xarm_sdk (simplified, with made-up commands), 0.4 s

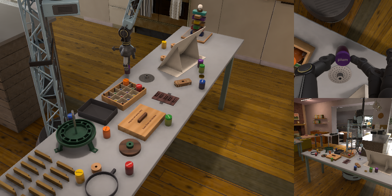R 462 0 93, 2 5 -100, 33 94 6, 37, tips 0 -32 176, 30 114 166, 0 28 178, -30 114 165. Base. Camera 184 -1881 1194, 18 79 -59, 98 -21 1
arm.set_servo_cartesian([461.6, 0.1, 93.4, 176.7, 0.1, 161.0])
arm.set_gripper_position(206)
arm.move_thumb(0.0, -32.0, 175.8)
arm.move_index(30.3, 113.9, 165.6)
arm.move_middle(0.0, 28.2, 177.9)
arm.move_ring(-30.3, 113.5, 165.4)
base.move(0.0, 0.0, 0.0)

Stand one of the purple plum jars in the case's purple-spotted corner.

arm.set_servo_cartesian([436.4, -39.6, 160.3, 177.2, 0.2, 160.9])
arm.set_gripper_position(119)
arm.move_thumb(0.0, -23.9, 173.9)
arm.move_index(30.3, 103.9, 172.2)
arm.move_middle(0.0, 17.0, 174.9)
arm.move_ring(-30.3, 100.4, 172.6)
base.move(0.1, 0.0, 0.0)
